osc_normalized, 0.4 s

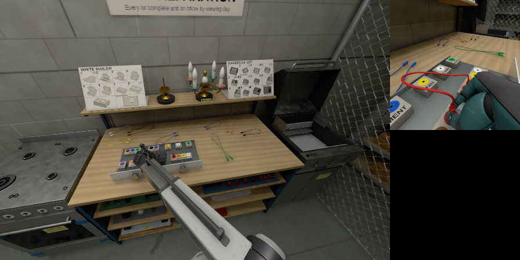R 750 234 66, 56 8 -82, 13 -99 -1, 0, tips 16 41 121, 16 61 122, 7 33 70, -8 29 65, -17 31 57. Base. Camera 38 152 825, 77 -18 -61, -23 -97 0

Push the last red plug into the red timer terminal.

[-0.004, -0.003, -0.062, 0.000, 0.000, 0.000, 1.00, 0.000, 0.000, 0.000, 0.000, 0.000, 0.000, 0.000, 0.000, 0.000, 0.000, 0.000, 0.000, 0.000, 0.000, 0.000, 0.000, 0.000, 0.000]
